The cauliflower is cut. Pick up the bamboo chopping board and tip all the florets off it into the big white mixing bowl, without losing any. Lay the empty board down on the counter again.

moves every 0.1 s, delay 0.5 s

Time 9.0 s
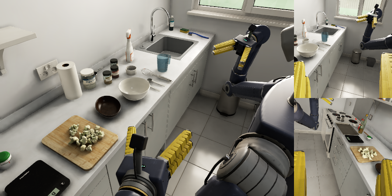C537 R585593444422524442438486577110e632665490 L506590332532511594593479471110e477669267

hold
L499500498498500500500
L498500496494500500500
L495499495488501500500
L492497495482503500500
L490495499477508499500
L488494506475512496500
L488495514478515492500
L490497520485516489500e497443476
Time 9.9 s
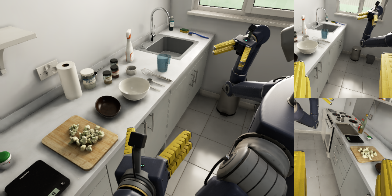C537 R585593444422524442438486577110e632665490 L505590330532519593593477472110e476663262

L491498522490515486500e500449481
L492500519494511487500
L494500516496507488500
L495500514498505489500e498480499
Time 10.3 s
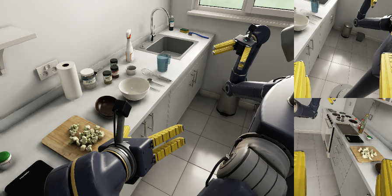C537 R585593444422524442438486577110e632665490 L500588332549546574586461467110e471637248

L495500513498504490500e493495508
L493502515497504488500e485516523
L489508519495504481500e482534533
L483514523493502474500e487540531
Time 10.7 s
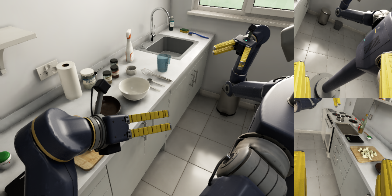C537 R585593444422524442438486577110e632665490 L497588340569542559570442459110e471618241

L480520523492498470500e498535515
L480522522492494470500
L480524522492489471500
L480525523492486473500
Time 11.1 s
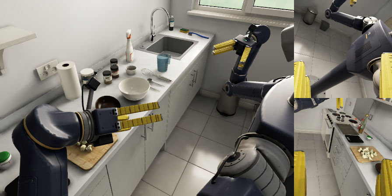C537 R585593444422524442438486577110e632665490 L494589347580530552554427458110e466622250

L480526525492482475500
L480526527492479477500
L479528528491477479500
L479528529491475481460
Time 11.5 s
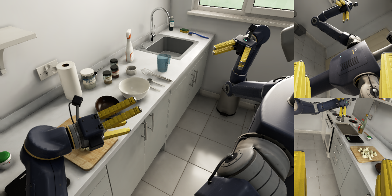C537 R585593445422524442438486577110e632665490 L485598357583500556520407471110e468636252

L478529529492474482460
L478530528492473482460
L478531528492472483460
L478532528492472485460
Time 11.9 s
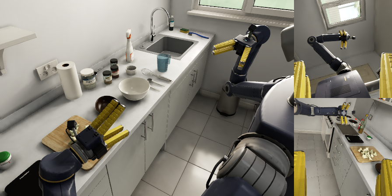C537 R585593444422524442438486577110e632665490 L476609368561482578492402484110e475641245

L479534529492472488460
L479536529491473491471
L479536526488475494500e480493521
L477536522485477495500e479496526
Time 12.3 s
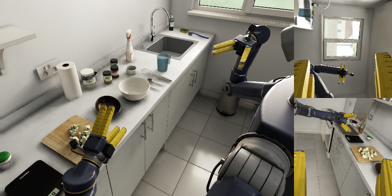C537 R585593444422524442438486577110e632665490 L467622380522482596471405489086e479645242

L476535518481479496500e480501530
L477534515477481495500e480503534
L478532512474482495500
L478531510473483495500
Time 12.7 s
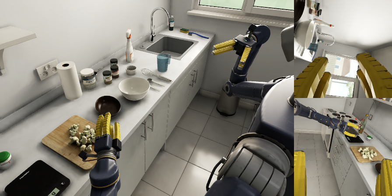C537 R585593444422524442438486577110e632665490 L458638392483494598461409488045e475646248

L477529509472483494500
L477528508471483494500
L479526507472484495500
L482522506475486496500
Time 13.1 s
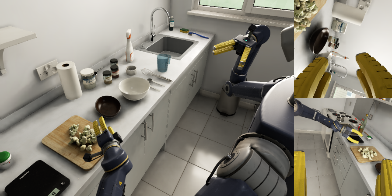C537 R585593444422524442438486577110e632665490 L448653399457525587456410504045e467648262

L485516505480489497500
L490510504486492499500
L494506502492494500500
hold
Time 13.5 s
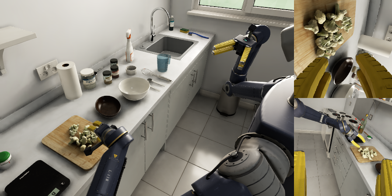C537 R585593445422524442438486577110e633665490 L439665402443558558445421526045e459649284

L499500500499499500500
L499500500
hold
L499503501
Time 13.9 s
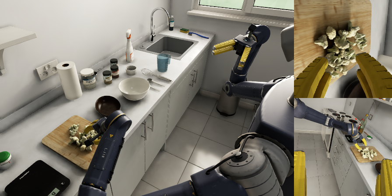C537 R585593445422524442438486577110e633665490 L435671403439570537440429536045e456650299

L498509501
L497518503
L496527504
L496530504
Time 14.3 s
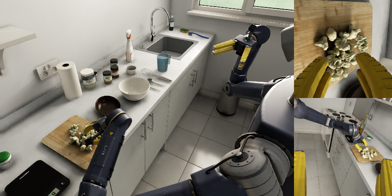C537 R585593445422524442438486577110e632665490 L434671404439571536439429536045e456650300

L498528502
L500521500
L504514498
L508511495501500501500
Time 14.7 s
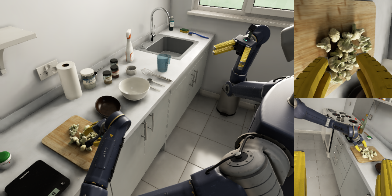C537 R585593444422524442438486577110e632665490 L433678405439571536439429536045e458653300

L514510492501500502500
L522509488502500504500
L525508486503500505500
L526507484503501505500
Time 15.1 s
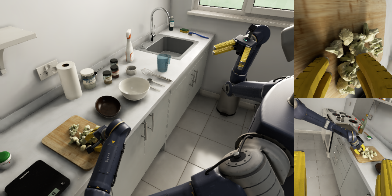C537 R586593444422524442438486577110e632665490 L433686405439570536440429536042e459657299

L527507484503501505500
L527506485503501505500
L526505485503500505500
L523504487502500504500
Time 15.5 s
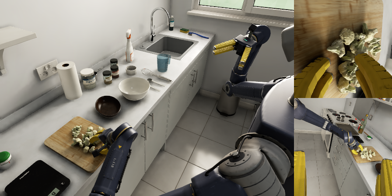C537 R586593445422524442438486577110e632665490 L440686401434565538444424533040e462660294

L516503491502500503500e505505493
L510503495
L504504497500501501500
L502504499
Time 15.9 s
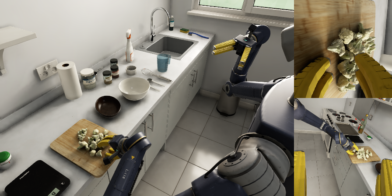C537 R586593444422524442438486577110e632665490 L451685394429557542450418529041e465664289

hold
hold
L501501499501500502500
L503496498503500506500
